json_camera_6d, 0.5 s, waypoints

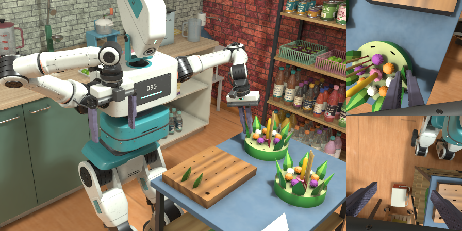R -189 50 1297, -3 89 46, 75 -28 60, 128. L 317 61 1727, 20 91 35, -89 3 45, 12. Base. Camera 1752, 3 -89 -46
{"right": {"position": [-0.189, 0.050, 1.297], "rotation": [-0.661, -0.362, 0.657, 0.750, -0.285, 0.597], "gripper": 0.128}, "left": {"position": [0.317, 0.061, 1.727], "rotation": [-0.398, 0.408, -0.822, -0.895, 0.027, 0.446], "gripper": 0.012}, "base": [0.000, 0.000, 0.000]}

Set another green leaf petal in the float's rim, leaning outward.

{"right": {"position": [-0.189, 0.049, 1.297], "rotation": [-0.661, -0.363, 0.657, 0.750, -0.285, 0.597], "gripper": 0.128}, "left": {"position": [0.317, 0.061, 1.727], "rotation": [-0.398, 0.408, -0.822, -0.895, 0.025, 0.446], "gripper": 0.024}, "base": [0.000, 0.000, 0.001]}
